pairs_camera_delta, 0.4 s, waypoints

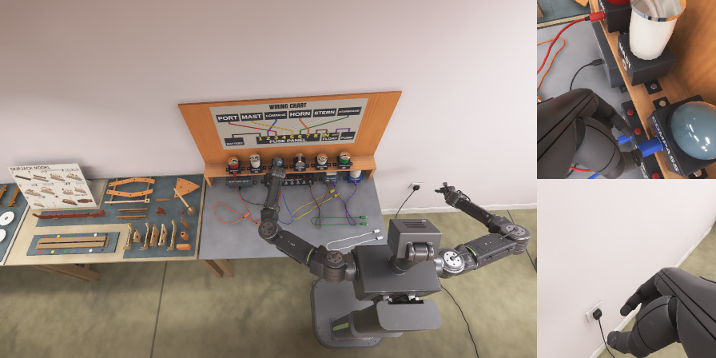R 945 60 1562, -28 0 96, 92 -30 26, 12, tips 13 22 105, 13 57 106, 5 36 62, -9 33 56, -18 33 50. L 42 -27 1587, 46 -10 88, 84 -28 -47, 9, tips 12 -26 104, 13 -57 106, 6 -38 53, -8 -36 47, -18 -35 43. Base. Camera 1538, -6 -50 -87

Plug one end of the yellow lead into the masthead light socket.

R: position x=+0 y=+0 z=-1 grip=+1 thumb thumb_x=+0 thumb_y=+0 thumb_z=+0 index index_x=+0 index_y=+0 index_z=+0 middle middle_x=+0 middle_y=+0 middle_z=+0 ring ring_x=+0 ring_y=+0 ring_z=+0 little little_x=+0 little_y=+0 little_z=+0 | L: position x=+11 y=+71 z=-48 rotation rx=+6.1 ry=+2.1 rz=+21.7 grip=+2 thumb thumb_x=+1 thumb_y=+3 thumb_z=+1 index index_x=+0 index_y=+0 index_z=+0 middle middle_x=-1 middle_y=+0 middle_z=+7 ring ring_x=+0 ring_y=+2 ring_z=+8 little little_x=+1 little_y=+3 little_z=+6 | base forward=+0 left=+0 turn_left=+0.0
